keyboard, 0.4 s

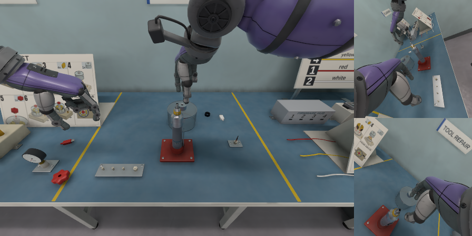R 19 188 332, 0 100 0, -17 0 99, 46, tips 15 16 124, 24 77 125, 6 78 125, -10 40 65. L -235 217 249, -1 100 0, -87 0 -49, 32, tips 15 -14 124, 15 -79 126, 6 -44 74, -10 -40 65. Base. Head 0 40. Camera 420, 0 64 77, 100 0 0

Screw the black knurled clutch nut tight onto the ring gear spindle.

R> d45 f34 w65 middle 1 0 0
